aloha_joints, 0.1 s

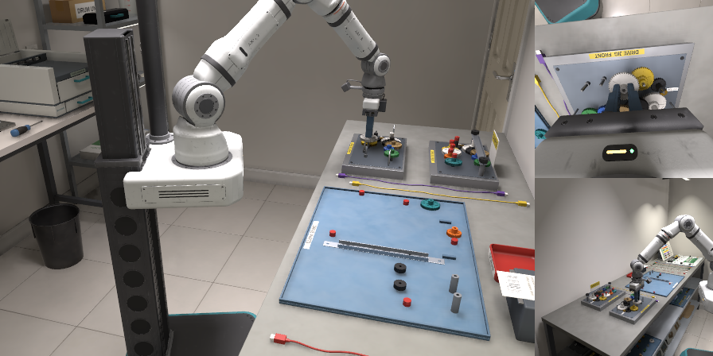R joints -25 41 94 0 45 44, 585 241 86, -1 0 -100, 33 94 0, 13. Torso joints 552. Base. Camera 174 -1234 615, 5 91 -42, 100 -5 0
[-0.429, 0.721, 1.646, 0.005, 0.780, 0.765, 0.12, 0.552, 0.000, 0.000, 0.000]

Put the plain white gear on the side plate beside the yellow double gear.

[-0.429, 0.729, 1.647, 0.005, 0.771, 0.765, 0.00, 0.552, 0.000, 0.000, 0.000]
